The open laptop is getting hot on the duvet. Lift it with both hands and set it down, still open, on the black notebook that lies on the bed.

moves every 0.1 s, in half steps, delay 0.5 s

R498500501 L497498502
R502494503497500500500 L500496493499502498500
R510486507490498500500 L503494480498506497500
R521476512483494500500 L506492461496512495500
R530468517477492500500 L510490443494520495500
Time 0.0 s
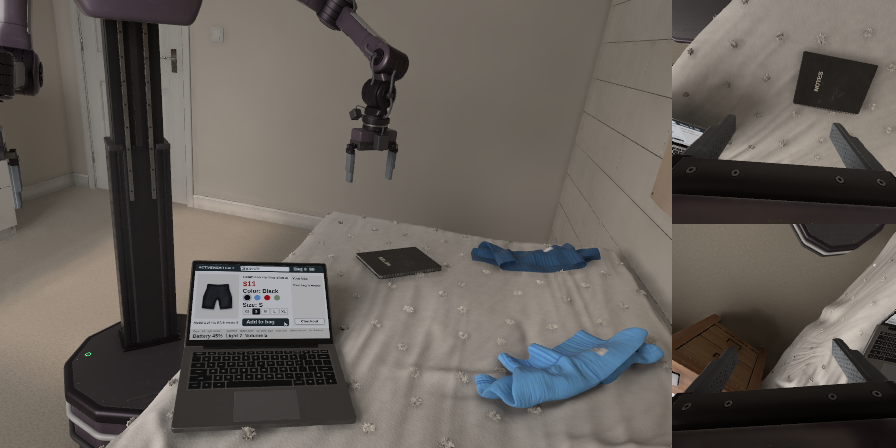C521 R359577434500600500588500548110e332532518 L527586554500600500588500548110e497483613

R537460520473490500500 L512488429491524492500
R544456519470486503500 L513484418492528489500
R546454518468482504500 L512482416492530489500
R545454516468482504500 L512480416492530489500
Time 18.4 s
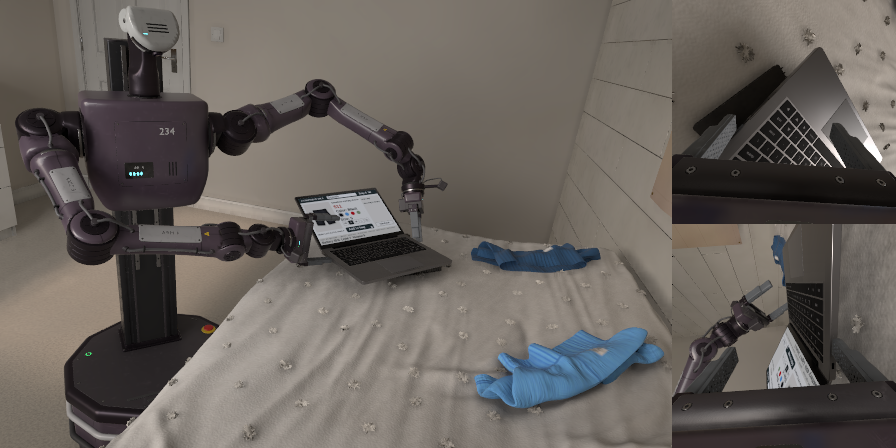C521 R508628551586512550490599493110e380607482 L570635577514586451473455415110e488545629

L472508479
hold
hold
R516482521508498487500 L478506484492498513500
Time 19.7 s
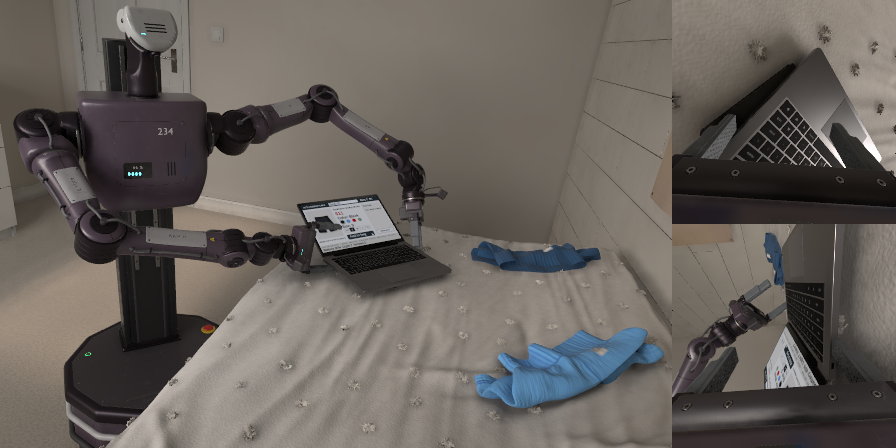C521 R510634553585514551488599493110e383608486 L572642579513586451473455415110e491549627

R460434477 L504432532
R454428475 L510428537
R448428471 L520428543
R444434469 L524434545
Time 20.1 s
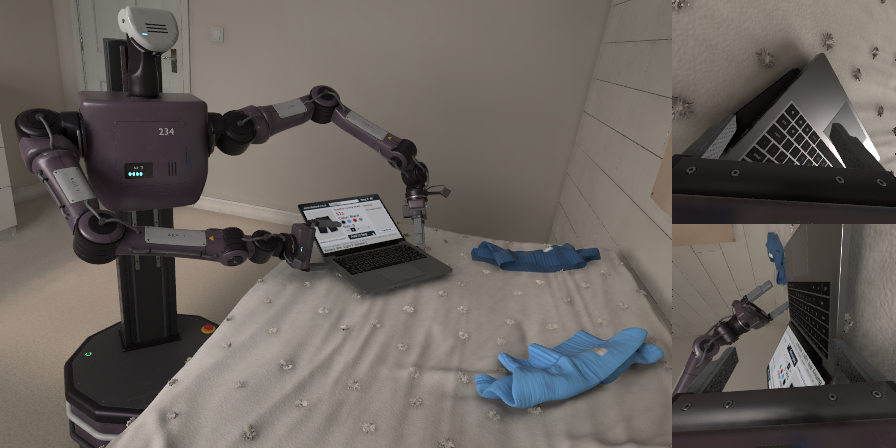C521 R509632552585513551489599493110e382608484 L575640582513586451473455415110e491549626

R450446473 L523446538
R459460478 L520460530
R476478488 L512478519
hold
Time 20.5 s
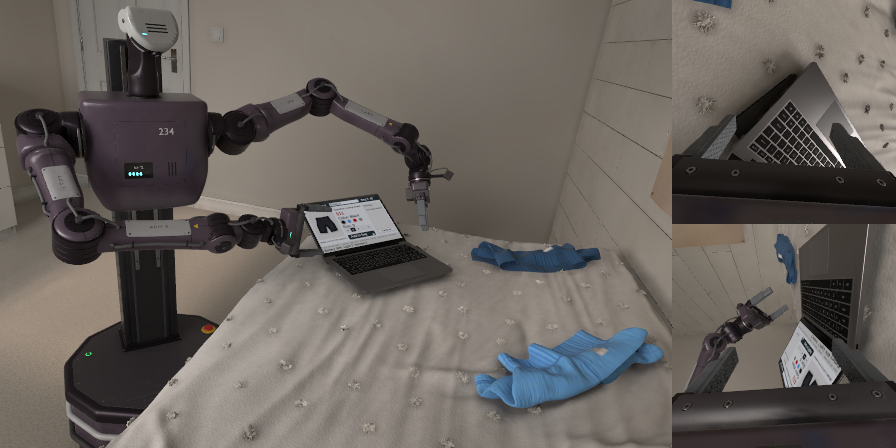C521 R501619547585513551489599494110e375604475 L576627588513586450473455415110e489543626

hold
hold
R497498500
hold
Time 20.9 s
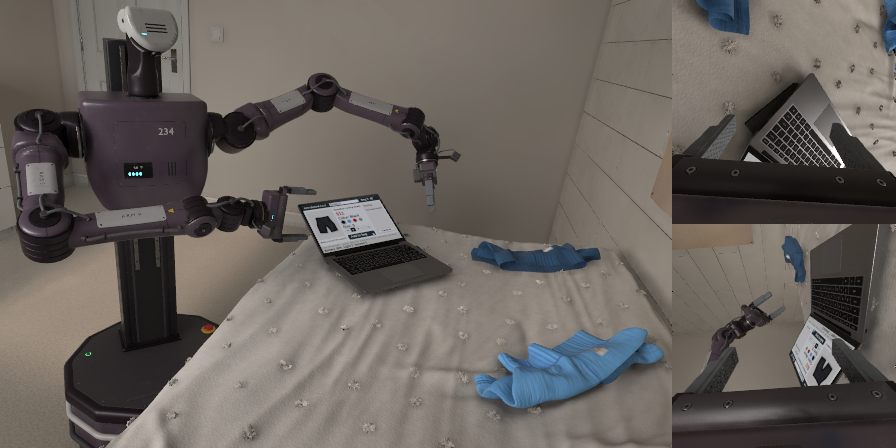C521 R490607541585513551489599494110e366600466 L582615597513586450473455415110e491540622

R496498498
L496496501
hold
hold
hold
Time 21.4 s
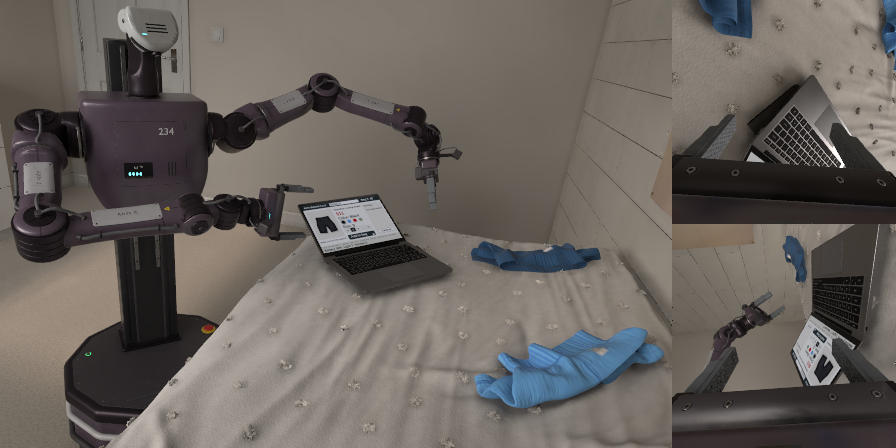C521 R489606541585513551489599494110e365599466 L582615597513586450473455415110e491540622

hold
hold
hold
hold
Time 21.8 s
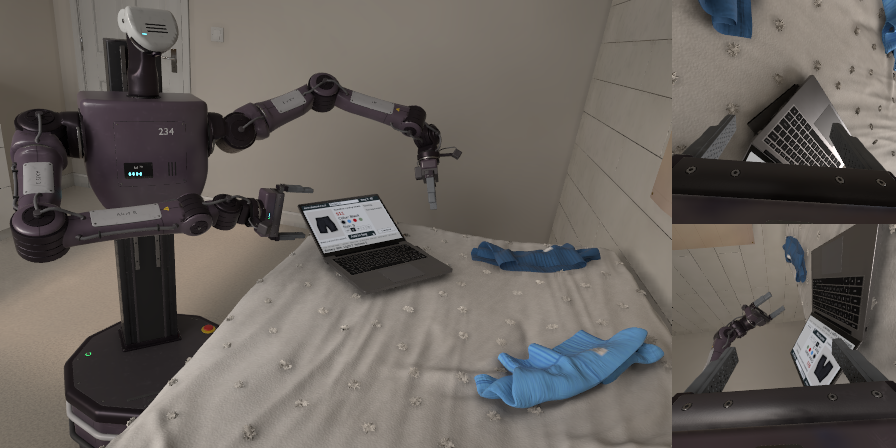C521 R489606540585513551489599494110e365599466 L582614597513586450473455415110e491540622

hold
hold
hold
hold
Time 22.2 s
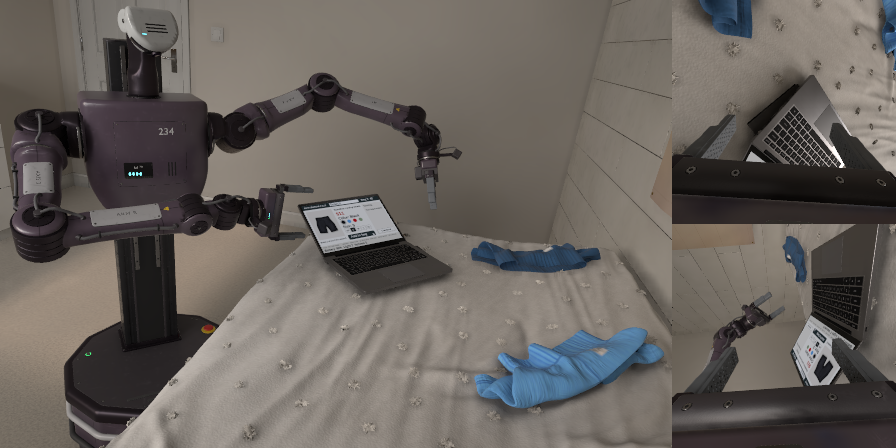C521 R489606540585513551489599494110e365599466 L582614597513586450473455415110e491540622

hold
hold
hold
hold
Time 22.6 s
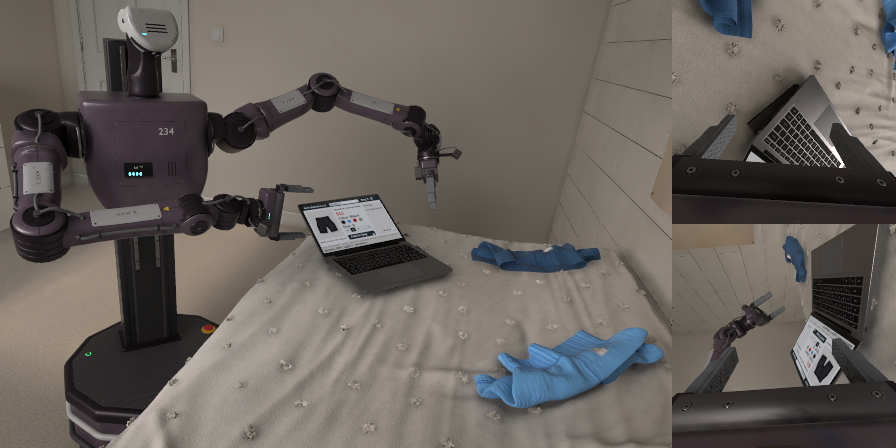C521 R489606540585513551489599494110e365599466 L582614597513586450473455415110e491540622

done
